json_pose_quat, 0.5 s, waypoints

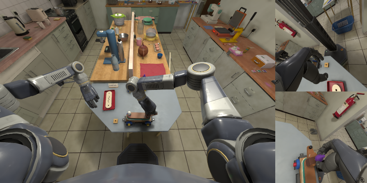R 366 -76 209, 0 0 -100, -61 -79 0, 19, tips 15 29 124, 24 63 126, 6 63 125, -10 43 56, -22 42 51. L 406 303 242, 0 -1 -100, 86 52 -1, 45, tips 15 -17 124, 24 -77 126, 6 -77 125, -10 -40 66, -21 -39 59. Base. Head 0 54. Camera 107 2 794, 58 0 -82, 0 -100 0
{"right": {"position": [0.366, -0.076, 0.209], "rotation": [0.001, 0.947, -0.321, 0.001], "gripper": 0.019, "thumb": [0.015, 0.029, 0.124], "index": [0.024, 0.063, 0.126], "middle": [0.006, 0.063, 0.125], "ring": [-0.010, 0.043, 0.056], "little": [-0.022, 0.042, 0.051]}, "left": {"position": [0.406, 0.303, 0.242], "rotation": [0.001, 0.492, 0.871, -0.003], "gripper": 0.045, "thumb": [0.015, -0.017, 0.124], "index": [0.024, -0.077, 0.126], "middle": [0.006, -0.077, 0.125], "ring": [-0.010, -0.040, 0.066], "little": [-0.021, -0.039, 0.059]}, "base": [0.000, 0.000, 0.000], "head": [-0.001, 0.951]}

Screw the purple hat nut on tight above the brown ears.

{"right": {"position": [0.366, -0.076, 0.193], "gripper": 0.005, "thumb": [0.017, 0.044, 0.120], "index": [0.022, 0.054, 0.124], "middle": [0.006, 0.057, 0.123], "ring": [-0.011, 0.043, 0.055], "little": [-0.021, 0.040, 0.052]}, "left": {"position": [0.406, 0.304, 0.242], "ring": [-0.010, -0.040, 0.065]}, "head": [-0.002, 0.949]}
